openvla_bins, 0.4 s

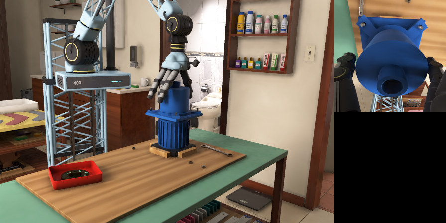R 35 -66 1256, -4 98 21, -68 13 -72, 152, tips 0 -88 177, 30 117 163, 0 89 179, -30 114 165. Base. Camera 1240, 2 -98 -21

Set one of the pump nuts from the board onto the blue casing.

128 121 126 128 128 128 255 128 128 128 128 128 128 128 128 128 128 133 125 128 128 128
